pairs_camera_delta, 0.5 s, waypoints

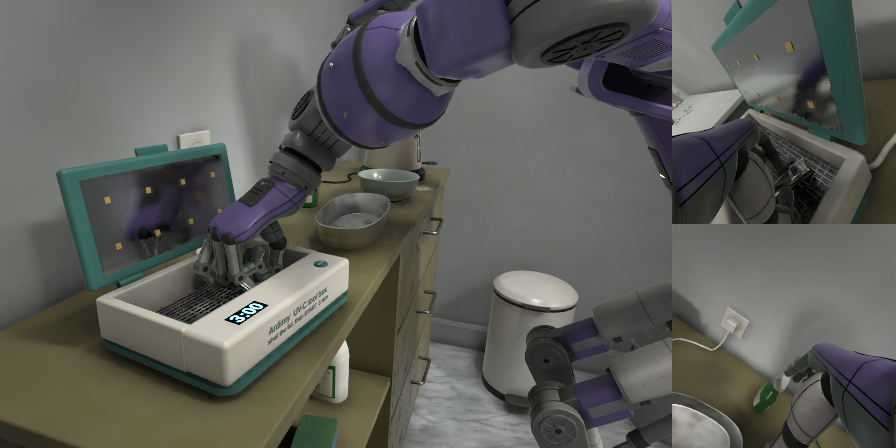R 56 -281 849, -2 95 30, -94 -12 31, 96, tips 15 -12 123, 21 106 124, 4 106 125, -13 107 122. L -110 78 569, -2 95 30, 81 -16 56, 13, tips 17 -27 106, 18 -66 107, 6 -43 71, -10 -40 63. Camera 991, 2 -95 -30

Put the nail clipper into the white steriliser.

R: position x=+0 y=+0 z=+0 | L: position x=+1 y=-42 z=-13 rotation rx=-0.1 ry=+0.1 rz=-0.2 grip=+11 thumb thumb_x=-1 thumb_y=+8 thumb_z=+1 index index_x=-1 index_y=-8 index_z=+1 middle middle_x=+0 middle_y=+0 middle_z=+1 ring ring_x=+0 ring_y=+0 ring_z=+2
